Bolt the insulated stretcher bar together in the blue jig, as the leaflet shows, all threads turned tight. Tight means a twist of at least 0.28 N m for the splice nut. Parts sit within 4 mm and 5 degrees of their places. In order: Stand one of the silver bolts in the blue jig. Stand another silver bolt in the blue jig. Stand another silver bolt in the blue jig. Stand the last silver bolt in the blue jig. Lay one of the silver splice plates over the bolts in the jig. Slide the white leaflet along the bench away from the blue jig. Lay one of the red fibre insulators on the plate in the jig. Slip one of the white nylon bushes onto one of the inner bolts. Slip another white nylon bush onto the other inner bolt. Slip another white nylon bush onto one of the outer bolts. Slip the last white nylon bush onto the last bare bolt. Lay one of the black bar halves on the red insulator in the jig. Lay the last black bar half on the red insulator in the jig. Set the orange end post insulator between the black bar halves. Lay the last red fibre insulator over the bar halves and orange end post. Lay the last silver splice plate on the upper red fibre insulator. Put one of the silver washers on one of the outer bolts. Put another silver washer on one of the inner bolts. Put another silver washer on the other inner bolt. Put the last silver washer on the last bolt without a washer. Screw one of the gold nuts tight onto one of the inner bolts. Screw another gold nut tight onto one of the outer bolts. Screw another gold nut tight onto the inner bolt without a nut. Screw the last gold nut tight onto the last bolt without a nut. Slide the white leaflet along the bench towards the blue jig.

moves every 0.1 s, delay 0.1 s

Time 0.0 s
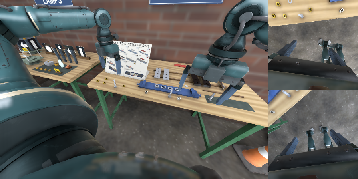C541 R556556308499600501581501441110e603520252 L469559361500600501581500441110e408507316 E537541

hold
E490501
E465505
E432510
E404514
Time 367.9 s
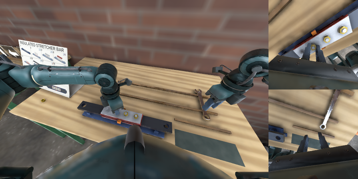C546 R583586306499600501597500526034e634540251 L478599308500600499532499405018e404542301 E500546

L500500501500554500500
L500500501501553500500
L500500501501553500500e499496500
L500500501501554500500
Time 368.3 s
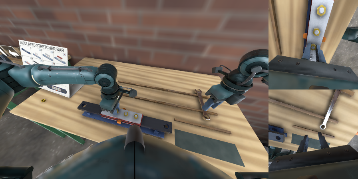C546 R583586306499600501597500526034e634540251 L478599308500600499454499411018e404542302 E500546

L500500501501554500500
L500500501501554500500
L500500501501554500500
L500500501501554500500
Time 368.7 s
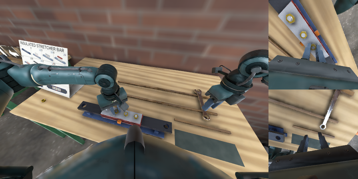C546 R583586306499600501597500526034e634540251 L478599308500600499402500483018e404541302 E500546

L500500501500553500500e500494501
L500500501500554500500
L500500501501554500500
L500500501501554499500
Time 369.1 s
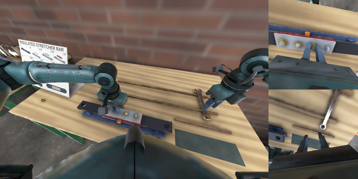C546 R583585306499600501597500526034e634540251 L478598308500600499419500559018e404539302 E500546

L500500501500553500500
L500500500500550500510
L500500500501531500500
L500500500
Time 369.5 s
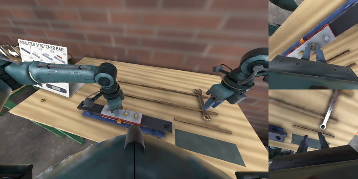C546 R583585306499600501597500526034e634540251 L478598308500600499470501595026e404539302 E500546

L500500500500502500500
L500500500500496500500
L500500500500477500500e500497500
L500500500500457500500
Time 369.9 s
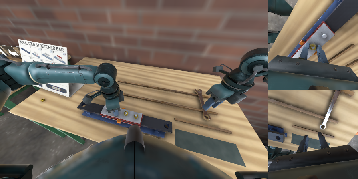C546 R583585306499600501597500526034e634540251 L478599308500600500460500592028e404539302 E500546

L500500500500449500500
L500501500500447500500
L500500500500446500500e499499500
L500500500500446500500
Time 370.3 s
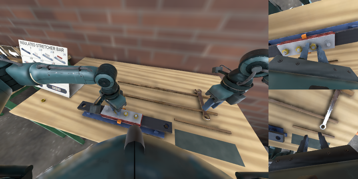C546 R583586306499600501597500526034e634540251 L478599308500600500411500546028e404540302 E500546

L500500500500446500500
L500500500500446500500
L500500500500447500500
L500500500501447500500e499499500
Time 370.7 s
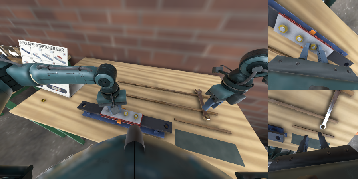C546 R583586306499600501597500526034e634540251 L478599308500600500405500468028e404541301 E500546

L500500500500447500500
L500500500500447500500
L500500500500446500500
L501500500500446500500e502500501
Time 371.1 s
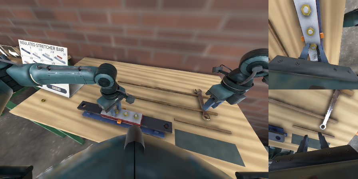C546 R583586306499600501597500526034e634540251 L478599308500600500467500406028e404542301 E500546

L500500500500446500500
L500500500500446500500
L500500500500447500500
L500500500500447500500
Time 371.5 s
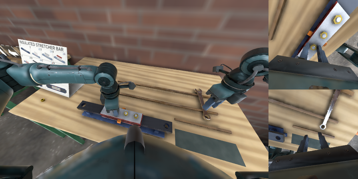C546 R583585306499600501597500526034e634540251 L478598308500600500545500411028e404542302 E500546

L500500500500447500500e500499500
L500500500500447500500
L500500500500447500500
L500500500500447500500
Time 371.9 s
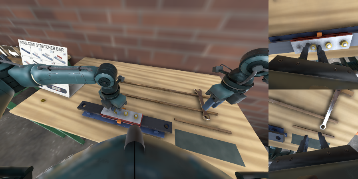C546 R583585306499600501597500526034e634540251 L478599308500600499595500470028e404543302 E500546

L500500500500446500500
L500500500500445500500e500499500
L500500500501446500500
L500500500501450500500
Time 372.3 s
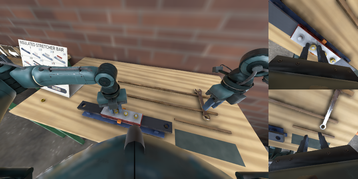C546 R583585306499600501597500526034e634540251 L478598308500600500588501548028e404543302 E500546

L500500499500468500500
hold
hold
L500500500500500500472
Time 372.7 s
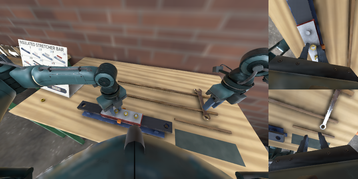C546 R583585306499600501597500526034e634540251 L478598308499600499570501571028e404543301 E500546

hold
hold
hold
hold
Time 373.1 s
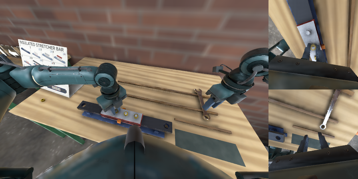C546 R583585306499600501597500526034e634540251 L478598308499600499570501571018e404543301 E500546

hold
L500500500500523500500
L500500500500545500500
L500500500500553500500
L500500500500553500500e500496500
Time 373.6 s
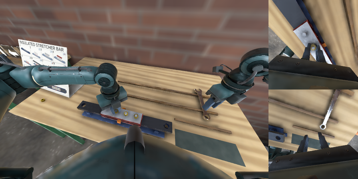C546 R583585306499600501597500526034e634540251 L478598308500600500597500526018e404543301 E500546

L500500500500554500500
L500500500500554500500
L500500500500554500500
L500500500500554500500
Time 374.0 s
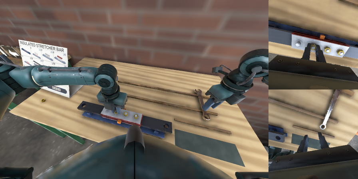C546 R583586306499600501597500526034e634540251 L478599308500600500590500457018e404543301 E500546

L500500500500553501500e500494501
L500500500500554501500
L500500501500554501500
L500500501500554500500
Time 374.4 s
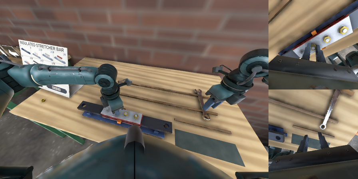C546 R583586306499600501597500526034e634540251 L478599308500600500522500402018e404542302 E500546

L500500501500553500500
L500500500500554500500
L500500500500554500500e499497500
L500500501501554500500
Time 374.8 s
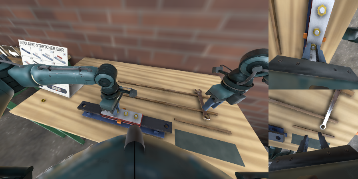C546 R583586306499600501597500526034e634540251 L478599308500600499454499411018e404541302 E500546

L500500501501554500500
L500500501500553500500
L500500501500553500500e499497500
L500500501501554500500
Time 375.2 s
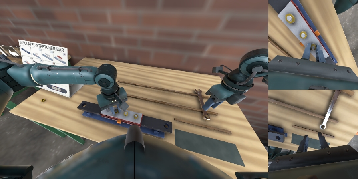C546 R583586306499600501597500526034e634540251 L478599308500600499404500472018e404541302 E500546

L500500501501554500500
L500500501501555500500
L500500501500554500500e499497500
L500500500500554500500
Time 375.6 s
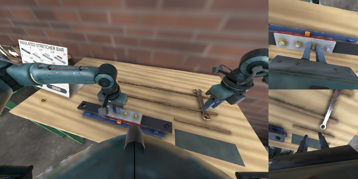C546 R583586306499600501597500526034e634540251 L478599308500600499414500550018e404540302 E500546

L500500500501553500500
L500500500501550500510
L500500501500531500500
L500500500500512500500
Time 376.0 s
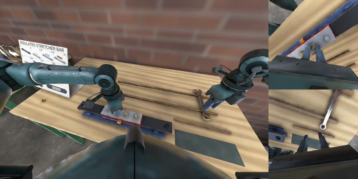C546 R583586306499600501597500526034e634540251 L478599308500600500470500595025e404540302 E500546

hold
L500500500500496500500
L500500500500478500500e499499500
L500500500500459500500
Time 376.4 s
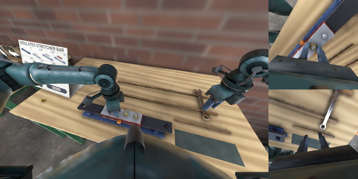C546 R583586306499600501597500526034e634540251 L478599308500600500461500592028e404540302 E500546

L500500500500450500500
L500500500500447500500e499500500
L500500500500447500500
L500500500500447500500
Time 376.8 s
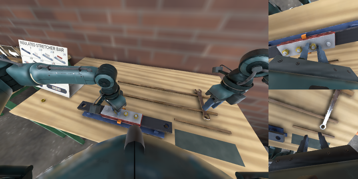C546 R583586306499600501597500526034e634540251 L478599308500600500408500539028e404540302 E500546

L500501500500447500500e499500500
L500500500500448500500
L500500500500448500500
L500500500500449500500
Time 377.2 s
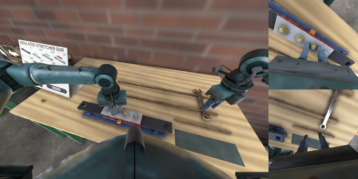C546 R583586306499600501597500526034e634540251 L478599308500600500407500463028e404541302 E500546

L500500500500447500500
L500500500500447500500e499498500
L500500500500447500500
L500500500501447500500
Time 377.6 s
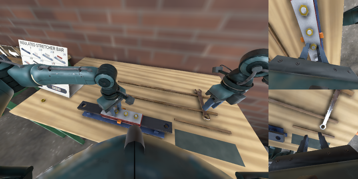C546 R583585306499600501597500526034e634540251 L478599308500600500461500408028e404541302 E500546

L500500500500447500500
L500500500500451500500
L500500500500470500500
hold
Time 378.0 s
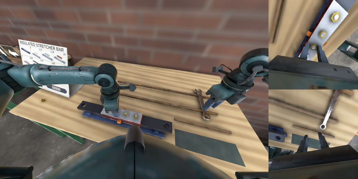C546 R583585306499600501597500526034e634540251 L478599308500600500525500403028e404542301 E500546

hold
L500500500500500500472
hold
hold
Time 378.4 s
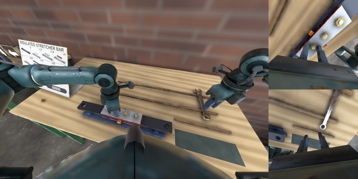C546 R583585306499600501597500526034e634540251 L478599308500600500526500404022e404542301 E500546

hold
hold
hold
L500500500500521500500
L500500500500541500500e499495500
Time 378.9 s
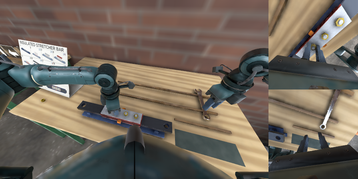C546 R583585306499600501597500526034e634540251 L478599308500600500514500401018e404542302 E500546

L500500500500549500500
L500500501500549500500
L500500501500550500500
L500500501500550500500
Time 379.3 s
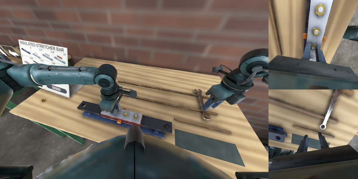C546 R583586306499600501597500526034e634540251 L478599308500600500445500417018e404541302 E500546

L500500501500550500500
L500500501500547500500
L500500501500530500500
hold
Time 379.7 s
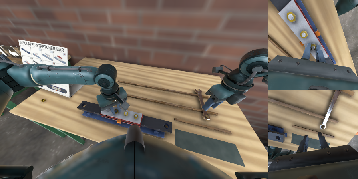C546 R583586306499600501597500526034e634540251 L478599308500600499408500460018e404541302 E500546

hold
hold
L500500501501502500514
Le500496500
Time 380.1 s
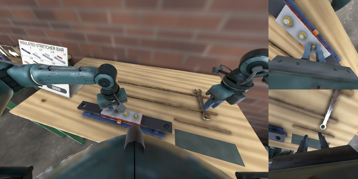C546 R583586306499600501597500526034e634540251 L478599308500600500407500464022e404541301 E500546

hold
hold
L500494499500501500506
L500481499
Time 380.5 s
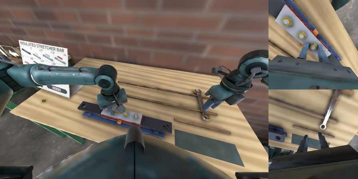C546 R583586306499600501597501526034e634540250 L478599308500600500406500466038e404541301 E500546

L494472501500499500500
L483471504499497500500
L469479507499496500500
L456493510500495500500
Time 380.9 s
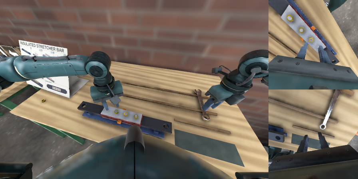C546 R583586306499600501597501526034e634540250 L471588310500600500407500463038e397536297 E500546

L449503512500494500500
L448507512500493500500
L448508512500493501500
L448507513500493501500
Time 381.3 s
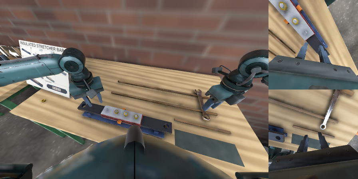C546 R583586306499600501597501526034e634540250 L448590315501600500411501454038e382538281 E500546

L448507513500493500500
L449506512500493500500
L449506512500493501500
L448507512500493501500
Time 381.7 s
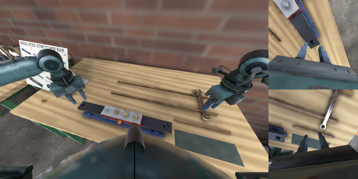C546 R583586306499600501597501526034e634540250 L423593320501600500418500443038e373540267 E500546

L449507512500494500500
L449506512500494500500
L448507513500493500500
L448507513500493501500
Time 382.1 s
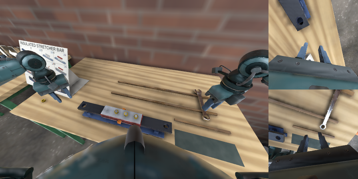C546 R583586306499600501597501526034e634540251 L403596325501600500423501437038e370540258 E500546

L449506512501493501500
L449506512501493500500
L449506512500494500500e499498501
L448507513500494501500e500498505
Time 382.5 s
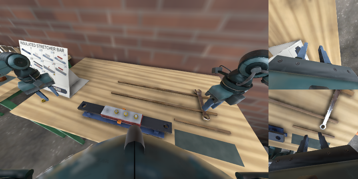C546 R583586306499600501597500526034e634540250 L377599330501600500430501428038e369540256 E500546

L450507513500493501500e502500508
L453509512500493500500
L461512510501495500500
L473515507501497501500
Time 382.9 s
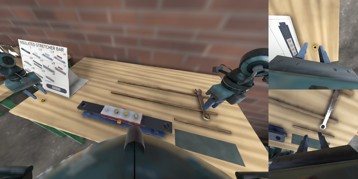C546 R583585306499600501597500526034e634540251 L359602334501600500437501423038e370540260 E500546

L485512504500498501500
L495506502
hold
hold
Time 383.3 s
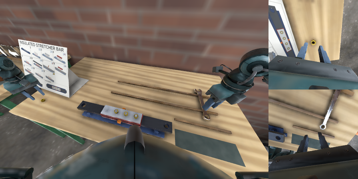C546 R583585306499600501597500526034e634540251 L355605335500600500438500422038e371541262 E500546

hold
hold
L500510500
L500519500500501500500
L500522499
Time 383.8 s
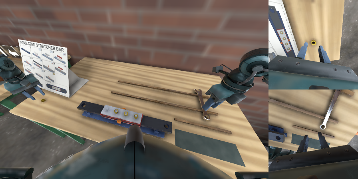C546 R583585306499600501597500526034e634540251 L355608335500600500438500422038e371542263 E500546

L500518500
L500511500
hold
hold
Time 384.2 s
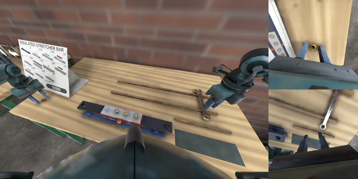C546 R583585306499600501597500526034e634540251 L355614335500600500437500422038e372544263 E500546

L500499500500500500462
hold
hold
hold
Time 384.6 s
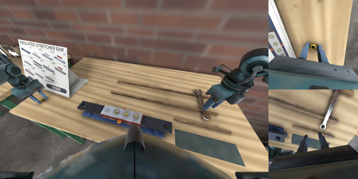C546 R583585306499600501597500526034e634540251 L355614335500600500437500422019e372544263 E500546

hold
hold
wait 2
L500488500
L501475500
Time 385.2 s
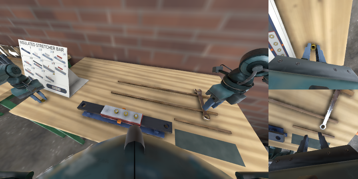C546 R583585306499600501597500526034e634540251 L355612335500600500437500422018e372543263 E500546

L504466499500498500500
L509464497500496500500
L519468494500492500500
L531475491500487500500
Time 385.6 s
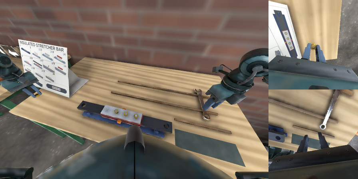C546 R583585306499600501597500526034e634540251 L360598333500600501443501418018e370540259 E500546

L538486489500484500500
L541494489499483500500e496496491
L542499489499482499500e497497494
L542500488500482499500e498499495
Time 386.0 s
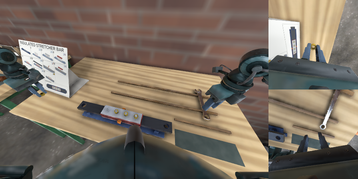C546 R583586306499600501597500526034e634540251 L377594329500600500465500406018e369539255 E500546

L542500488500482499500e499500497
L542498489500482499500e500500501
L543499489500481500500e501500504
L543499488500481500500e502500506
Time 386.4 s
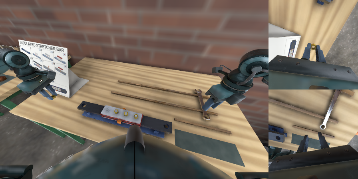C546 R583586306499600501597500526034e634540251 L399594324500600501495501400018e369539255 E500546

L542499488500482499500e502499509
L541499489500482499500e503499511
L542499489499482500500e505500515
L543499488499482500500e506500518
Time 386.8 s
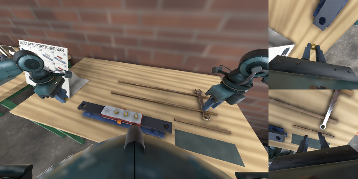C546 R583586306499600501597500526034e634540251 L415593319500600500518500402018e370539260 E500546

L543498488500482499500e507499519
L542498488500481499500e510499521
L542499488500481500500e511499524
L542500488500482500500e514498527
